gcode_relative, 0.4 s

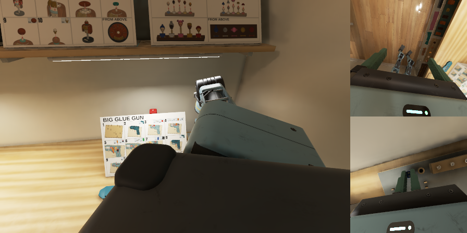R 163 -859 39, 14 -32 -93, -91 -41 0, 11. L 456 252 429, 0 -1 -100, 41 -91 1, 110. Base. Head -70 34. Camera 72 -84 660, 28 -78 -55, -94 -34 0

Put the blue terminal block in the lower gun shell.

T1 G91 G1 X0.8 Y3.6 Z25.8 A0.0 B0.1 C1.5 S8.1
